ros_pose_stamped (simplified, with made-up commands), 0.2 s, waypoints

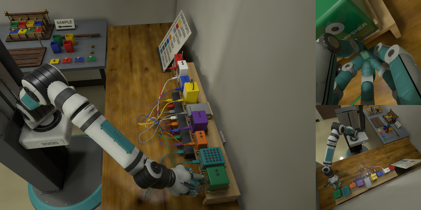R 690 -389 97, 70 2 -71, -71 -1 -70, 11, tips 0 -25 146, 12 -3 147, 5 6 146, -6 5 145, -11 -4 148. Base. Camera 509 -632 906, 9 62 -78, 99 -13 1
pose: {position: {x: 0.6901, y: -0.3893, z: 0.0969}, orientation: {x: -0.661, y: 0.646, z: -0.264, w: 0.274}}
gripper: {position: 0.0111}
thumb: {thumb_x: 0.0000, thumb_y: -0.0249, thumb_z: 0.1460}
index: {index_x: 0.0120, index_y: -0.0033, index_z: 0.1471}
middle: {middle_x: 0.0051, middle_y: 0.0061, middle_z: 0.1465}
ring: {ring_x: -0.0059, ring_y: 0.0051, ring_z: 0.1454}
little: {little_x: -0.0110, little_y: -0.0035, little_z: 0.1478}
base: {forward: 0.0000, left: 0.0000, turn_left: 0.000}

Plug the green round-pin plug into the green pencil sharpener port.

pose: {position: {x: 0.6920, y: -0.3898, z: 0.0967}, orientation: {x: -0.662, y: 0.646, z: -0.264, w: 0.274}}
gripper: {position: 0.0000}
thumb: {thumb_x: 0.0000, thumb_y: -0.0166, thumb_z: 0.1421}
index: {index_x: -0.0035, index_y: 0.0007, index_z: 0.1384}
middle: {middle_x: -0.0030, middle_y: -0.0050, middle_z: 0.1379}
ring: {ring_x: 0.0035, ring_y: -0.0047, ring_z: 0.1373}
little: {little_x: 0.0059, little_y: 0.0023, little_z: 0.1378}
